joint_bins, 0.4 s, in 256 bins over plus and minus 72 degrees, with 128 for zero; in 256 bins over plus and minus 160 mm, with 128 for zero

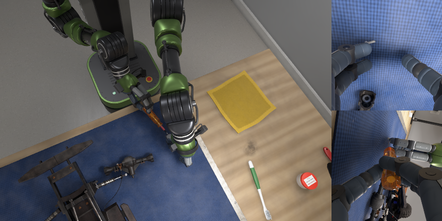R joints -20 0 120 -13 -87 -7, 602 -67 49, 92 25 -31, 22 34 92, 2, tips 0 -11 144, 12 0 144, -12 17 145. L joints -22 52 49 -16 -62 -151, 773 -35 24, 3 -5 -100, 100 6 3, 37, tips 0 28 146, 12 -27 146, -12 -26 147. Torso joints 546. Camera 847 -165 722, -30 21 -93, 44 90 6

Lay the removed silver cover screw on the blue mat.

128 127 129 128 128 128 0 128 134 123 128 123 126 128 124 124 128 128 129 128 127 128 74 128 128 128 128 129 128 128 128 128 128
